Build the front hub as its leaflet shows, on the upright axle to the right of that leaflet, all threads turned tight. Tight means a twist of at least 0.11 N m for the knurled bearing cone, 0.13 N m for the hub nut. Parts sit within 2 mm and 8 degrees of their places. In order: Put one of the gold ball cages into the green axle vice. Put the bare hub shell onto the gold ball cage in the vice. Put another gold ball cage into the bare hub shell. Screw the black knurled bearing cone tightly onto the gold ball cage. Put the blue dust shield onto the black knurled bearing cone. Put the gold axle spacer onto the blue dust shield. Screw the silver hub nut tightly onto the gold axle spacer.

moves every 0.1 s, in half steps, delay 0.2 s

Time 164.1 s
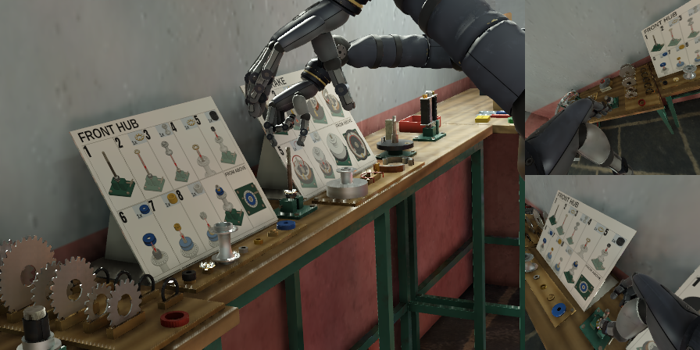C513 R508589710495593463401500514025t515519624i515574625m507543574r490540565l479539559e613551746 L512544533500600500599500488096t515512623i521394624m504394625r487393622l472396602e577542479

hold
Rt500497501i500505502m499500505
Rt500487501i502514502m499501520
Rt500478501i504525500m498522542
Rt500475499i505524498m498555545
Rt500480497i506515498m501554530
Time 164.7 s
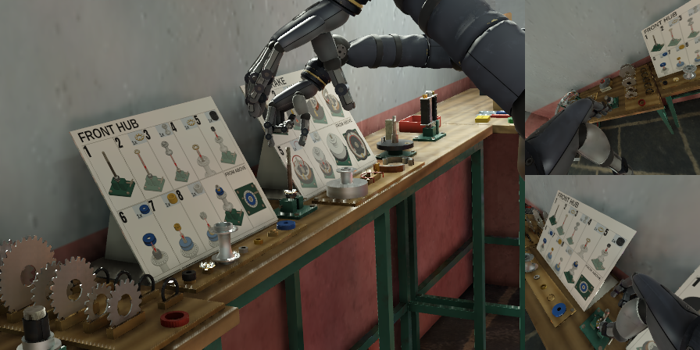C513 R508588710495593463401500514044t515508626i517588627m505545595r490540566l479539560e612551746 L512544533500600500599500488096t515512623i521394624m504394625r487393622l472396602e577542479

Ri505508498m502541510
Rm502519500
hold
hold
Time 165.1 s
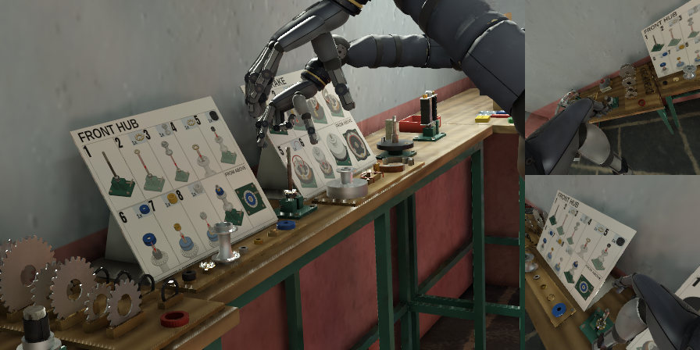C513 R508589710495593463401500514096t515488623i523605624m506602626r490540566l479539560e612551746 L512544533500600500599500488096t515512623i521394624m504394625r487393622l472396602e577542479

hold
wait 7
R490502476504504499500t500512502i500489501m500493500
R482506449508506498500t500518502i500484501m500488500
R473508420509510496500i500486501m500488500e443496487
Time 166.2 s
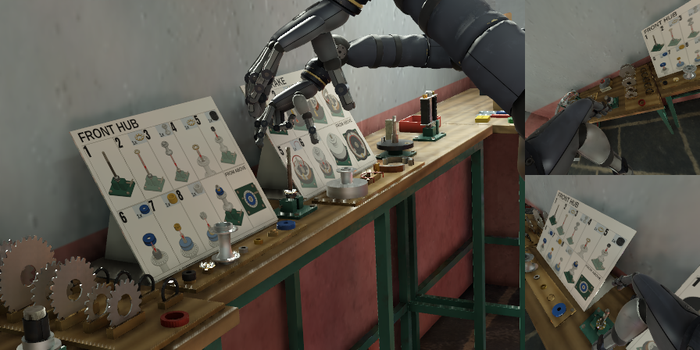C513 R508589710495593463401500514096t515488623i524606624m506606625r490540566l479539560e611551745 L512544533500600500599500488096t515512623i521394624m504394625r487393622l472396602e577542479

R467510405511514495500t500511500i500490500m500488500e425492479
R463510398514514497500t500504500m500495500
R463512396516514496500t500502500m500495500
R463512396515516494500t500502500i500499500m500499500
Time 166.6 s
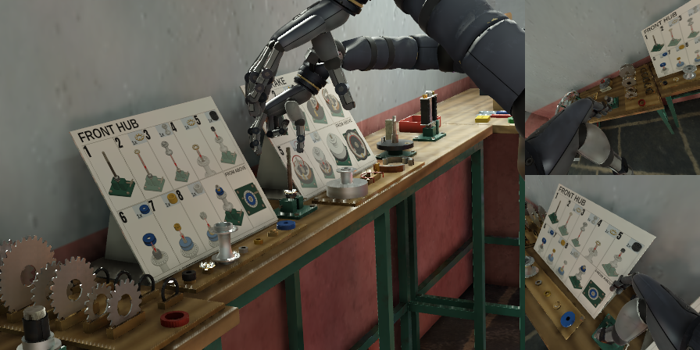C513 R503590696495595469402502521071t515505625i524589626m506593625r490540566l479539560e601550743 L512544533500600500599500488096t515512623i521394624m504394625r487393622l472396602e577542479

R465512395513516495500t500507500i500498500m500497500r500500499l500500499
R465512397513514495500t500499500i500499500m500499500r500500501l501500500
R465512397514514497500t500504500i500497500m500497500r500500499l500500499
R463510398514514497500t500497500i500501500r500500501l500500501
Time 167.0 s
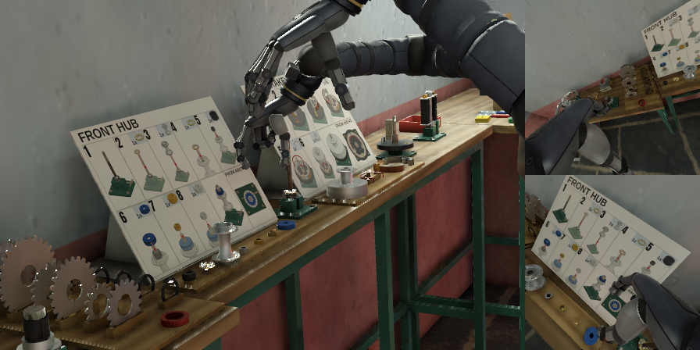C513 R495593674496598480405502532063t515509625i524586625m506588625r490540566l479539560e580550732 L512544533500600500599500488096t515512623i521394624m504394625r487393622l472396602e577542479

R463512398513514495500
R463512396515514494500
R465514395514514497500
R468520401512512497500
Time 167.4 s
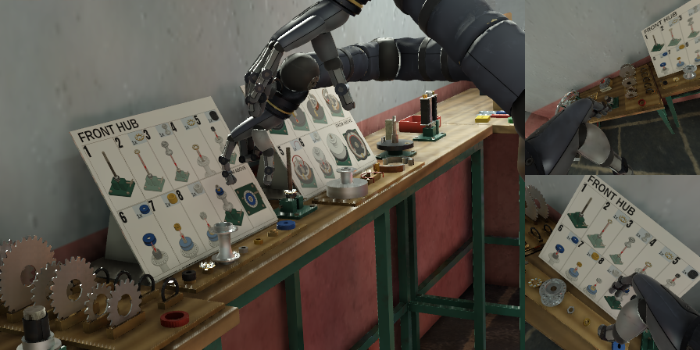C513 R487596650498600492410502543062t515509625i524585625m506586625r490540566l478539560e556549706 L512544533500600500599500488096t515512623i521394624m504394625r487393622l472396602e577542479

R470528410510510498500
R475530432
R483526455
R493514479
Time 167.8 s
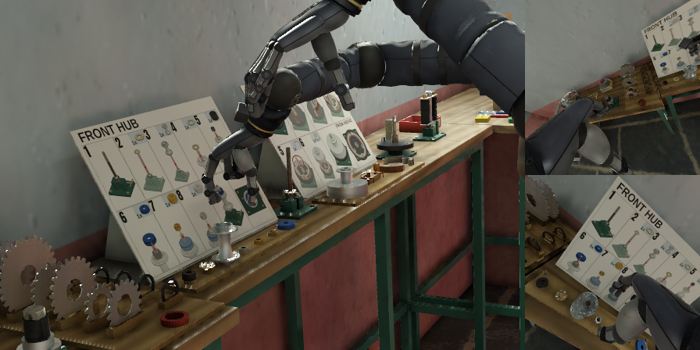C513 R480600632500600500413500550063t515508625i524586625m506586625r490540566l478539560e548550687 L512544533500600500599500488096t515512623i521394624m504394625r487393622l472396602e577542479

hold
hold
hold
R493520504
